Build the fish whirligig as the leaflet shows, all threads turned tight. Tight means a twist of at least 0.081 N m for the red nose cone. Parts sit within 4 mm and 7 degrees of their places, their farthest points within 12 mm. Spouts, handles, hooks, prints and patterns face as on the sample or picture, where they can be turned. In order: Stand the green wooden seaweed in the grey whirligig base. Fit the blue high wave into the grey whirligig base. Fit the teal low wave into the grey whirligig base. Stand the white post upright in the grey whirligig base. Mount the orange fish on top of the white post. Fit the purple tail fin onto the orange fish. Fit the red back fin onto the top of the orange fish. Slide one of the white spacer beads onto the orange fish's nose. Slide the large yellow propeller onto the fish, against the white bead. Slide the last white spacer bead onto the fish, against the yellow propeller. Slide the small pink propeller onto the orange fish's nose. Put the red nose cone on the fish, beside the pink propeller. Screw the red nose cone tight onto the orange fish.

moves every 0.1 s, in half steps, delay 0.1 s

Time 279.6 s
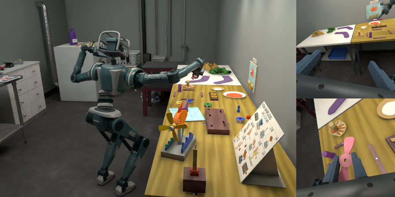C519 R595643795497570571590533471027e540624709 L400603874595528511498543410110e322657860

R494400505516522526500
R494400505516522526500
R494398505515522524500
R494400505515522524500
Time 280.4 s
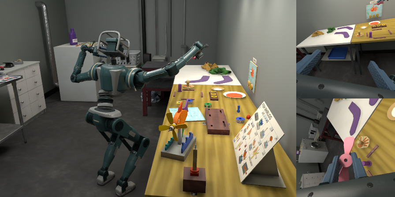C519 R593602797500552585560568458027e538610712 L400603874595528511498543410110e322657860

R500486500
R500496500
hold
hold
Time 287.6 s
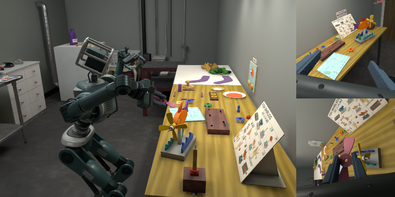C519 R511602513574549546491576435027e410610515 L478603716559528424422543456110e426657776

R494536505531508503500
R494538505534508503500
R492538506535510505500
R492540506534510506500
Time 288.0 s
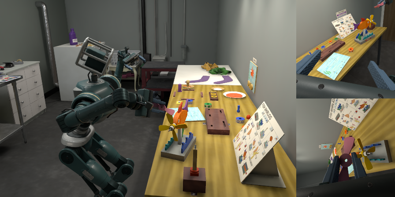C519 R510610514576539552485589456027e406620512 L478603716559528424422543456110e426657776

R492538506532508504500
R493538504532508504500
R493538504532510504500
R493536504534510503500
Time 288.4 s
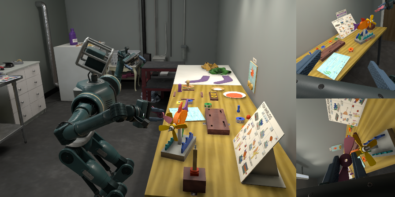C519 R508618515579528554479596481027e402634511 L478603716559528424422543456110e426657776

R493536504534510503500
R495538504532508504500
R497538505531508506500
R499536508527508504500
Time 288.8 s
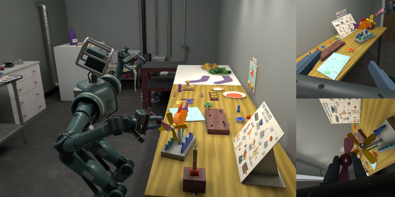C519 R507626515582518554476597504027e400649512 L478603716559528424422543456110e426657776

R505532512520506502500
R510526515513504503500
R513520515508502501500
R511514514
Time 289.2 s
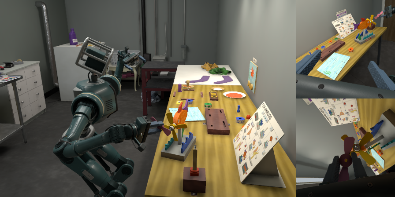C519 R508633518584512552474594522027e397657514 L478603716559528424422543456110e426657776

R508508509
R504502505
hold
hold
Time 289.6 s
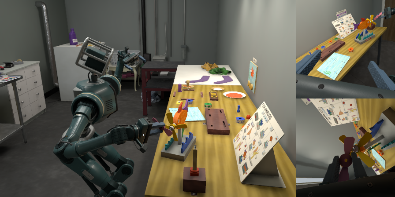C519 R509635520585511552474594523027e398658514 L478603716559528424422543456110e426657776

R500500500
hold
hold
R501500502e496492498
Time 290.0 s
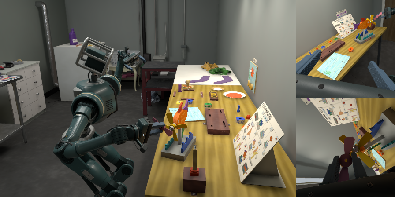C519 R509635520585511552474594523027e398658514 L478603716559528424422543456110e426657776

hold
hold
hold
hold
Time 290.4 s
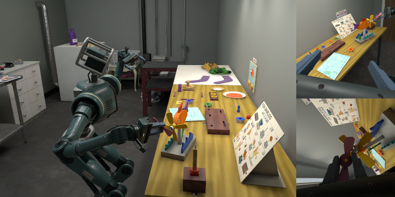C519 R510635520585511552474594523027e397657514 L478603716559528424422543456110e426657776

hold
hold
hold
hold
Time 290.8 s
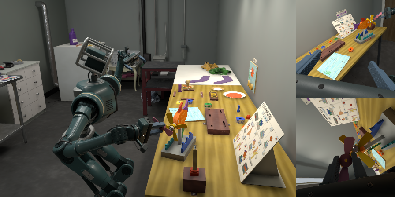C519 R510635520585511552474594523027e397657514 L478603716559528424422543456110e426657776

hold
hold
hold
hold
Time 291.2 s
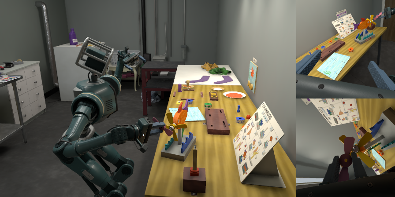C519 R510635520585511552474594523027e397657514 L478603716559528424422543456110e426657776

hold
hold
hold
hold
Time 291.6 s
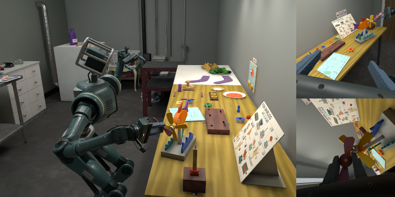C519 R510635520585511552474594523027e397657514 L478603716559528424422543456110e426657776

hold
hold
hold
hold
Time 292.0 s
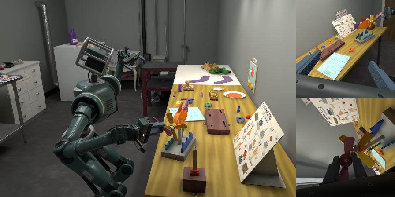C519 R510635520585511552474594523027e397657514 L478603716559528424422543456110e426657776

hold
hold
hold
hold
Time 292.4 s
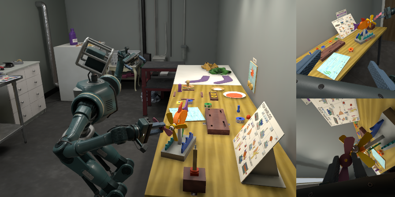C519 R510635520585511552474594523027e397657514 L478603716559528424422543456110e426657776

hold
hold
R503504500
R506510498
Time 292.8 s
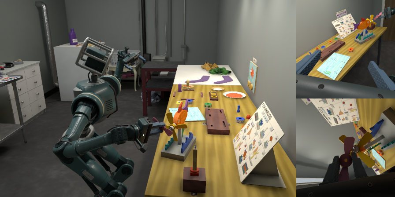C519 R510635520585511552474594523027e397657514 L478603716559528424422543456110e426657776

R510516497
R515522496498500501500
R516524497
R516522497
